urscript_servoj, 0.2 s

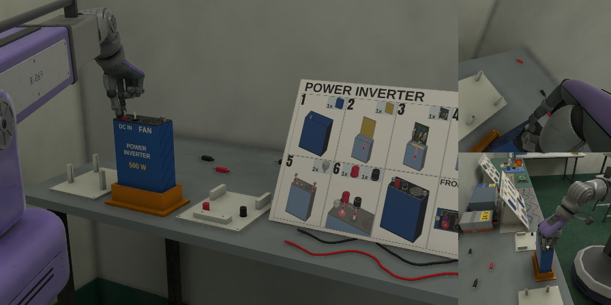R joints -4 94 143 -7 -57 11, 784 46 211, 0 -1 -100, 100 -10 0, 1, tips 15 34 122, 17 65 123, 6 35 82, -8 30 76, -17 32 65. Torso joints 628. Base. Camera -546 -453 535, 94 18 -29, 18 -98 -2
servoj([-0.0691, 1.6389, 0.143, -0.1260, -0.9999, 0.1982])
rq_move(253)
set_thumb([0.015, 0.034, 0.122])
set_index([0.017, 0.065, 0.123])
set_middle([0.006, 0.035, 0.082])
set_ring([-0.008, 0.030, 0.076])
set_little([-0.017, 0.032, 0.065])
set_torso([0.628])
set_base([0.000, 0.000, 0.0000])

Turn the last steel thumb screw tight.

rq_move(255)
set_thumb([0.004, 0.039, 0.122])
set_index([0.027, 0.061, 0.122])
set_middle([0.006, 0.035, 0.081])
set_base([0.000, 0.000, 0.0004])
